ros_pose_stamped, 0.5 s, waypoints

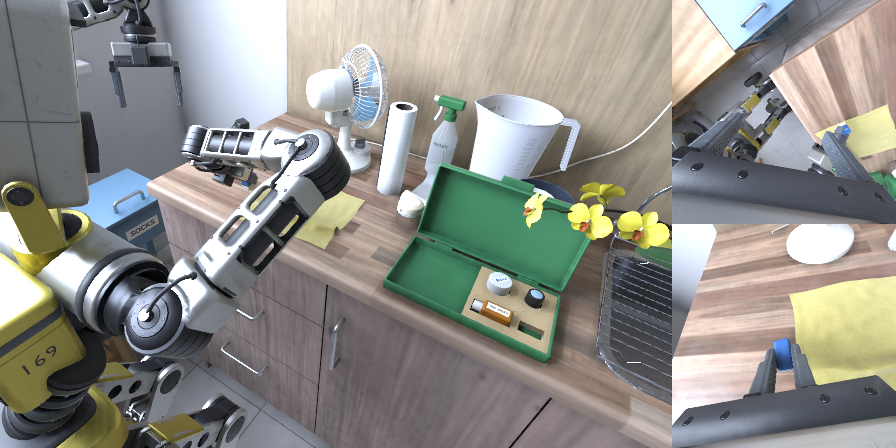R 466 9 59, 68 10 -72, 14 -99 0, 21. L 403 223 211, -19 -18 -97, 71 -71 0, 110. Base. Camera -138 -557 573, 69 36 -62, 51 -86 7
right_pose: {position: {x: 0.4656, y: 0.0089, z: 0.0587}, orientation: {x: -0.926, y: -0.063, z: -0.371, w: 0.027}}
right_gripper: {position: 0.0210}
left_pose: {position: {x: 0.4032, y: 0.2229, z: 0.2108}, orientation: {x: 0.916, y: 0.379, z: -0.122, w: 0.049}}
left_gripper: {position: 0.1100}
base: {forward: 0.0000, left: 0.0000, turn_left: 0.000}

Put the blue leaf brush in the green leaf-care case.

right_pose: {position: {x: 0.4592, y: -0.1188, z: 0.0906}, orientation: {x: -0.923, y: 0.085, z: -0.373, w: -0.034}}
right_gripper: {position: 0.0000}
left_pose: {position: {x: 0.4035, y: 0.2227, z: 0.2107}, orientation: {x: 0.916, y: 0.379, z: -0.122, w: 0.049}}
base: {forward: -0.0003, left: 0.0000, turn_left: 0.000}
